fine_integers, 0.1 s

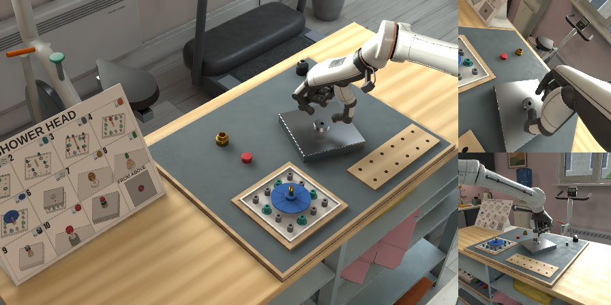R 649 -71 935, -1 -1 -100, 93 37 -1, 27, tips 23 33 155, 23 100 157, 9 62 105, -14 57 94, -30 55 85. Base. Camera -119 938 2008, 54 -48 -69, -67 -75 0
64920,-7053,93487,-17615,-25978,182,2682,2330,3281,15474,2341,10012,15667,859,6175,10544,-1378,5659,9374,-2990,5523,8458,0,0,0

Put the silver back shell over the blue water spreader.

64861,-6914,93202,-17615,-25982,182,2703,2328,3290,15473,2301,10039,15679,914,6154,10488,-1384,5664,9362,-2956,5512,8464,1,2,1
